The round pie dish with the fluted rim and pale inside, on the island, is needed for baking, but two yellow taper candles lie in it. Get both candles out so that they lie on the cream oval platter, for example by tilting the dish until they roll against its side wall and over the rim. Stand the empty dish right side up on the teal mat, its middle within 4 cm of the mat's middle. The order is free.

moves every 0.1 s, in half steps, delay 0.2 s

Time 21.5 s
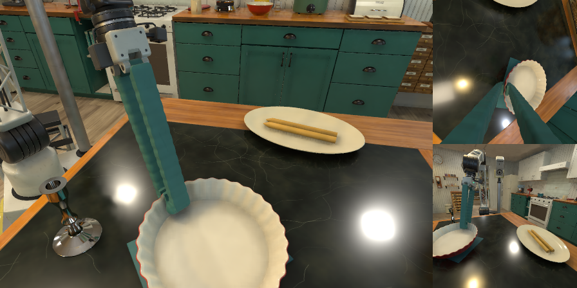C536 R478604339524593472562463430004e348462431

hold
hold
R496500506
hold
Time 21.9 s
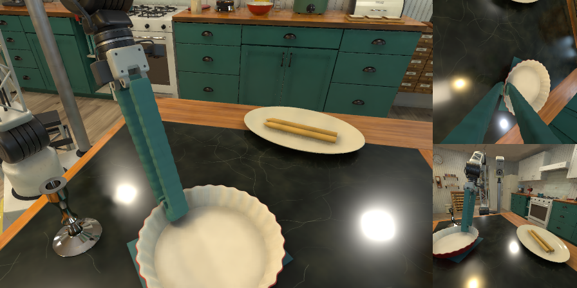C536 R477608340525593471562462431004e349462431

R496504506502500498518
hold
R496502504502500500500
hold
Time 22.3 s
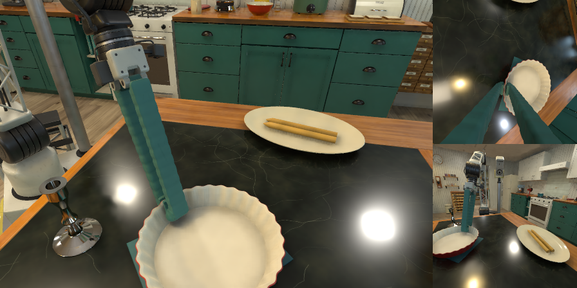C536 R477609340525592471562462431004e348462431

hold
R498502504
hold
R500500502500500500500
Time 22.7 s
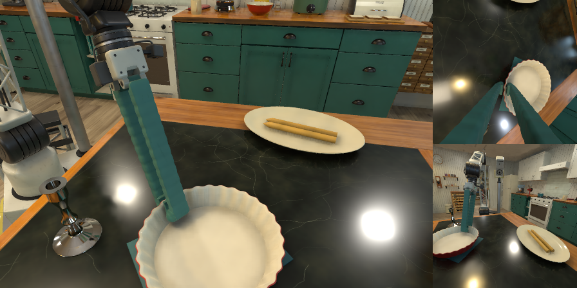C536 R477609340525593472562463431024e348462431

R498496502
R496484504
R491468510
R487450515
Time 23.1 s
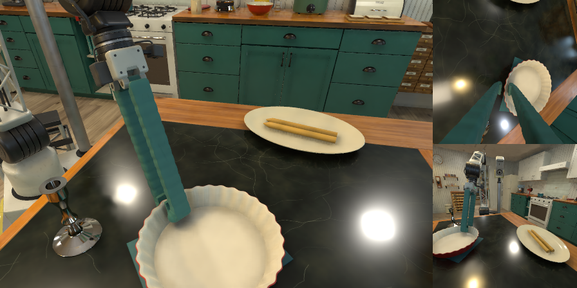C536 R476608341525593472562463431024e347462431

R483436517
R485424515
R489416513
R491414510
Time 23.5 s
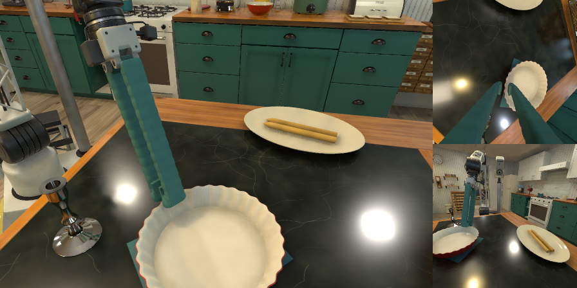C536 R473595344525593472562462431024e340460436

R496422506
R498438504
R498460502
R498482500
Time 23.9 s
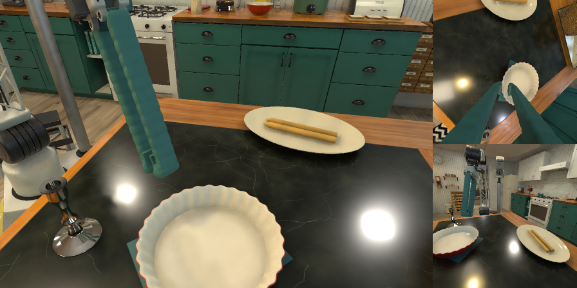C536 R472579345525593472562462431024e336460439

hold
hold
hold
hold
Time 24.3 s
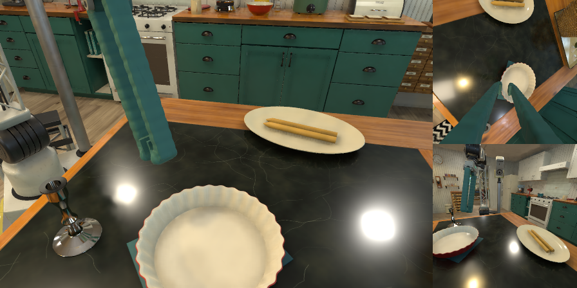C536 R472577345525593472562463431024e335459439

hold
hold
hold
R500500500
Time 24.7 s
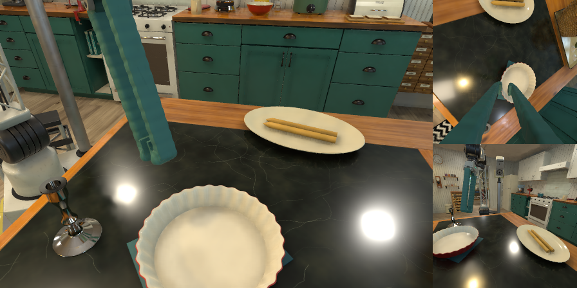C536 R472577345525593472562463431024e335459439

hold
hold
hold
hold
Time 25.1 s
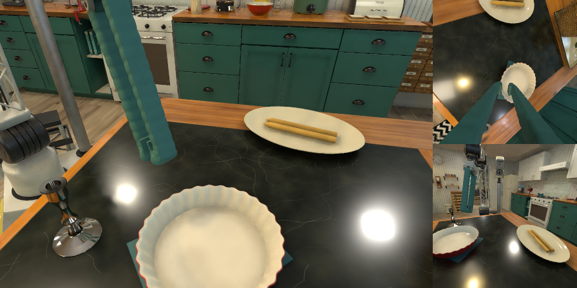C536 R472577346525593472562463431024e335459439

done
